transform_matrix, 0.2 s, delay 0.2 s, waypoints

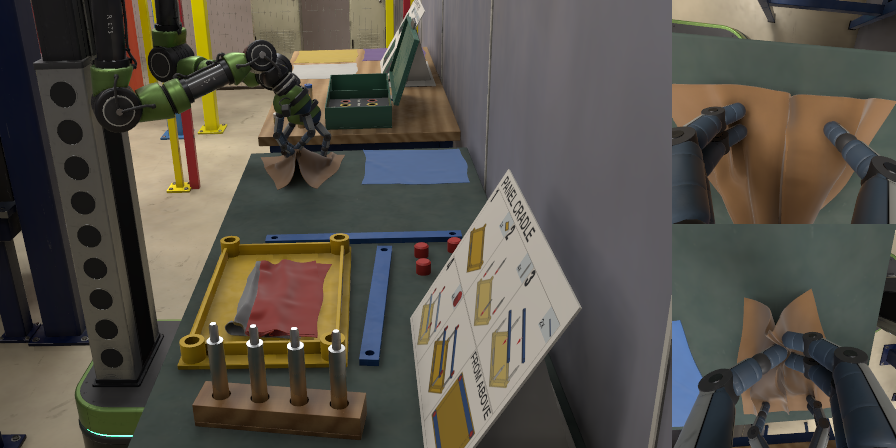R 422 -96 92, 0 0 -100, -100 0 0, 0, tips 0 -6 142, 12 7 144, -12 7 144. L 428 79 17, -1 0 -100, 100 1 -1, 75, tips 0 48 145, 12 -45 146, -12 -44 147. Base. Camera 639 -1873 668, -6 91 -40, 100 5 -4
right matrix: -0.001 -1.000 -0.005 0.422 -1.000 0.001 0.000 -0.096 0.000 0.005 -1.000 0.092; gripper: 0.000; thumb: 0.000 -0.006 0.142; index: 0.012 0.007 0.144; middle: -0.012 0.007 0.144
left matrix: -0.006 1.000 -0.012 0.428 1.000 0.006 -0.004 0.079 -0.004 -0.012 -1.000 0.017; gripper: 0.075; thumb: 0.000 0.048 0.145; index: 0.012 -0.045 0.146; middle: -0.012 -0.044 0.147
base: 0.000 0.000 0.000

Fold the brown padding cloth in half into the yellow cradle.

right matrix: 0.010 -1.000 -0.007 0.421 -1.000 -0.010 0.005 -0.096 -0.005 0.007 -1.000 0.092; thumb: 0.000 0.010 0.133; index: 0.012 -0.005 0.138; middle: -0.012 -0.007 0.138
left matrix: -0.009 1.000 -0.011 0.426 1.000 0.009 0.007 0.079 0.007 -0.011 -1.000 0.015; gripper: 0.091; thumb: 0.000 0.052 0.145; index: 0.012 -0.058 0.145; middle: -0.012 -0.059 0.146
base: 0.000 -0.001 0.000
